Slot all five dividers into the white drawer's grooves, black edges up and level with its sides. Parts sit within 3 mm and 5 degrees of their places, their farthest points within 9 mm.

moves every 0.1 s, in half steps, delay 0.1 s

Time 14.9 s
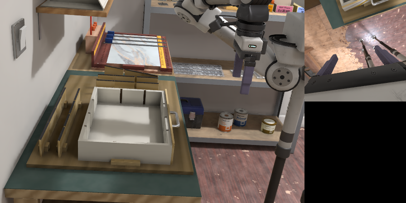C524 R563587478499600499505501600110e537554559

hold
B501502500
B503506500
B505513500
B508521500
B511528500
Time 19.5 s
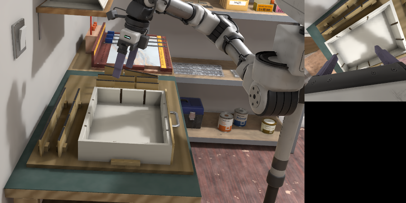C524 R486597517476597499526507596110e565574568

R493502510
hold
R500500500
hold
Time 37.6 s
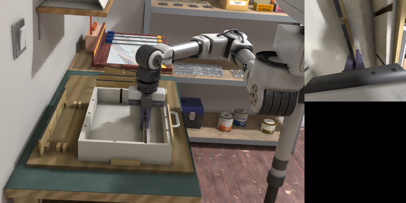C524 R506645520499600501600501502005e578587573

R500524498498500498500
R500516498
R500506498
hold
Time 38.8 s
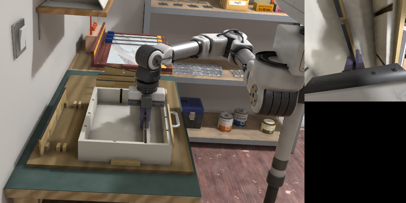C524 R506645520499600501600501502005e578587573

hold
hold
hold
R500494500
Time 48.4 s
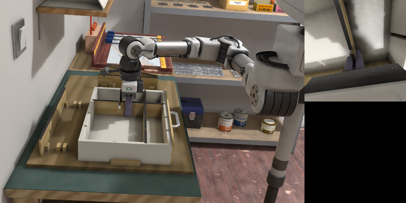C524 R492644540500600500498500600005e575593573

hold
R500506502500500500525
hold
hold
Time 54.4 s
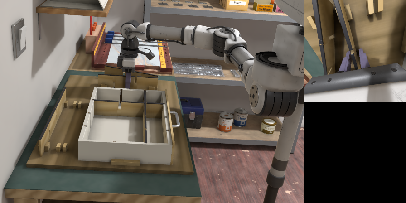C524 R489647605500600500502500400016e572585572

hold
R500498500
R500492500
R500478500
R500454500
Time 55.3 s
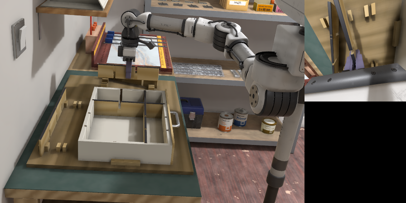C524 R489634605500600500502500400005e572579570

R500442472500474500500
R503470456500456500500
R503486440500440500500
R504498426498426498500
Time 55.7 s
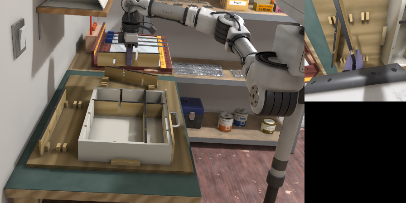C524 R489621600499600500520500402005e573573569

R504500416498418498500
R505502414498414500500
R505500414500414500500
R505500414500414500500
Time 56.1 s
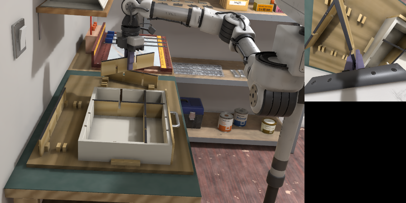C524 R489620584500600500568500427005e577573570

R505502412498414500500
R505502414498414500500
R505502414498414500500
R505500414500414500500
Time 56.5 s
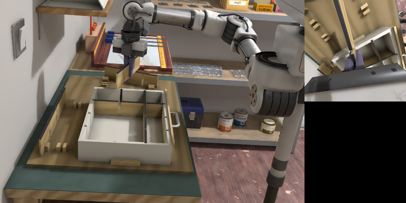C524 R490620567499600500598501479005e579574571

R505500412500412498500
R505498412500412498500
R505500414498414500500
R505500414498414500500
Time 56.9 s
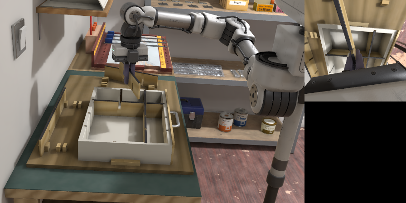C524 R491620549500600501592500539005e576576571

R505500414498414500500
R503500414500414500500e471488492
R504502416500416500500e473480490
R504506422500422500500e469488490
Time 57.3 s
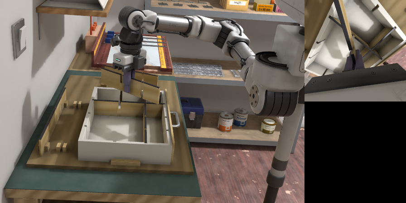C524 R491620532499600500554500584005e571577570

R503516430498430500500
R502532448498446500500
R503542464500462500500
R504538480500480500500
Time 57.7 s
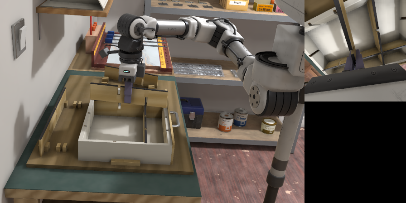C524 R492624518499600500508500600005e565578569

R501526490500492500500
hold
hold
hold
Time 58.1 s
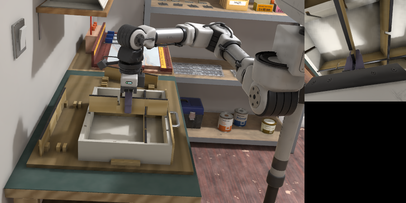C524 R492629515500600500498500600005e563581569

R500500502
hold
R500500502
R500500502
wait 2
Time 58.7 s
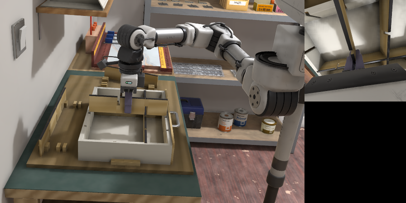C524 R492629515499600500498500600005e563581569

hold
R500502502
R500504502
R500510502
R500516500
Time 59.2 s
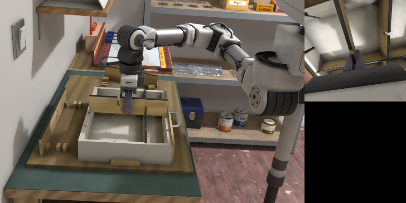C524 R492630516499600500498500600005e564581569

R500530500
R500542500
R500552502
R500554502
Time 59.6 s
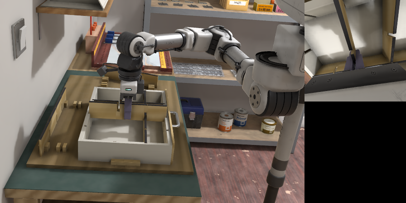C524 R492636516499600500498500600005e563584569

R500554502
R500552502
R500536502
R500518504
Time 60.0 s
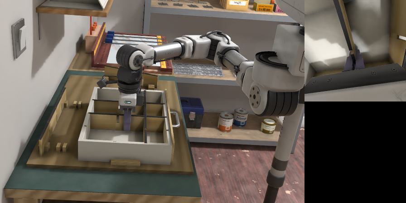C524 R492645515499600500498500600005e563589570

R500512504
R500506504
hold
hold
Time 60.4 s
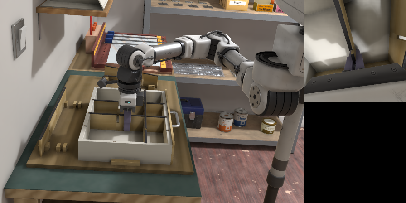C524 R492645515499600500498500600005e563589570

R500506502500500500525
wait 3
R500504502
hold
R500496500
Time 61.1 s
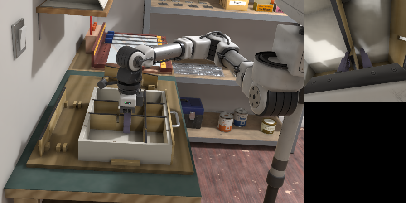C524 R492645516499600500498500600030e564589570

R500488500
R500474500
R498446500
R498420500
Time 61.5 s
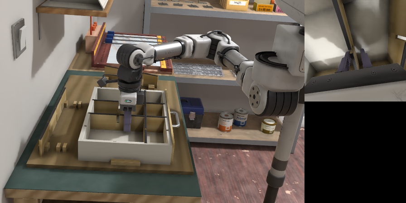C524 R492643516499600500498500600030e564588570

R500414502500502500500
R499426508500508500500
R498454522500520498500
R499478536500534498500
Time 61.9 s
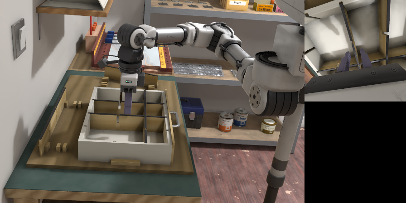C524 R492627517499600500500500600030e564580569

R498494554500552500500
R499498570500566500500
R498500580500576500500
R497502586500580500500
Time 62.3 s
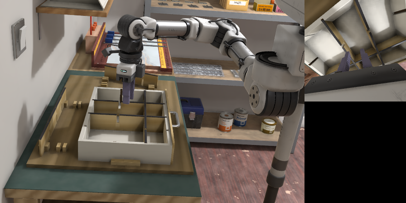C524 R492624527500600500533500594030e569577570

R497500588502582500500
R497500588502584500500
R497500588500584500500
R497500588500584500500
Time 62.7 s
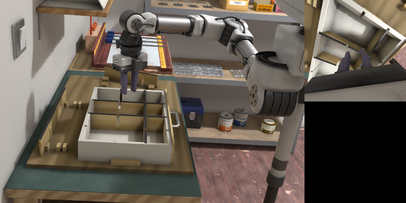C524 R492624544500600500579500562030e576575571

R497500588500584500500
R497498586502582500500
R499500588502582500500
R497500588502582500500
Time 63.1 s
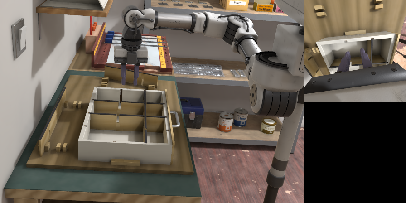C524 R491625562500600499600500508030e580574571

R497500588500584500500
R497498586500584500500
R497498588502584500500
R497498588502582500500
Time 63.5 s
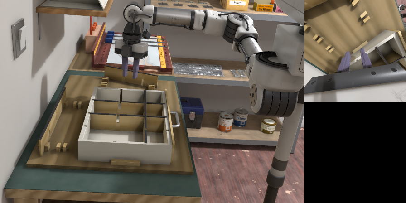C524 R491625579500600499587500451030e580572570

R497500588502582502500
R497500586502584502500
R497500586500584500500
R497498586500582500500
